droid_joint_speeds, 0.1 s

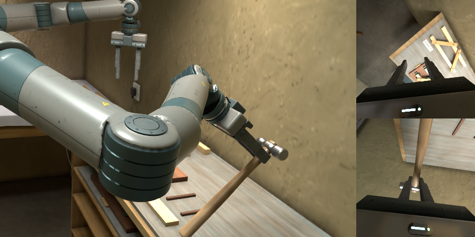R joints 57 71 -57 125 38 -71 -118, 655 -420 223, 76 -10 -65, 12 99 -1, 24. L joints 89 48 -78 83 88 -101 -91, 676 381 237, 0 0 -100, 82 -57 0, 61. Torso joints 800. Base. Camera -34 -1132 582, 51 81 -29, 85 -51 9

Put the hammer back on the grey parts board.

[0.16, -0.40, -0.13, -0.84, 0.58, -0.14, -0.60, 1.00, 0.00, 0.01, 0.00, 0.02, 0.00, 0.00, 0.01, 0.53, 0.000, 0.000, 0.000, 0.00]
